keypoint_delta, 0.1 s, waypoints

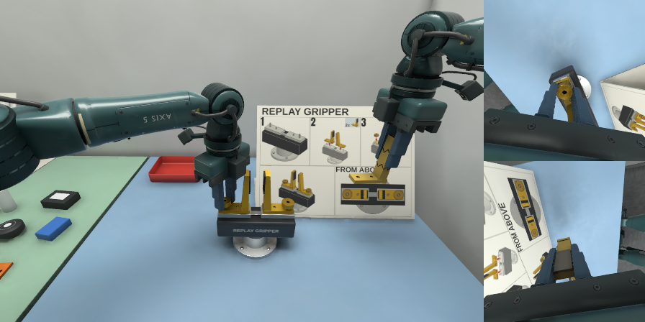R 283 212 397, -1 100 1, 4 1 -100, 23. L -36 314 393, -1 100 1, 63 0 78, 24. Base. Head 1 29. Camera 1218, 0 49 87, 100 0 0

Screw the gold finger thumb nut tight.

R500499500499500488498500514 L501502501507500470487498525 B500500500
